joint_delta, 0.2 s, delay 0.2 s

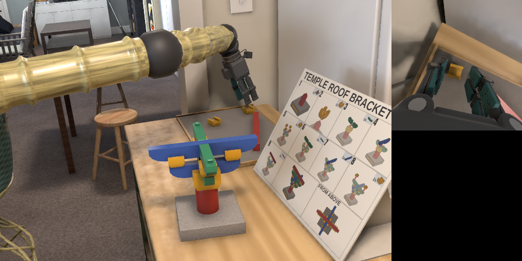R joints 93 -3 79 54 84 71 53, 960 227 77, 33 3 -94, 11 -99 0, 48. Torso joints 640. Camera 401 -1163 560, 23 90 -38, 96 -28 -7

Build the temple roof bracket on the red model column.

R484500494497495483496500
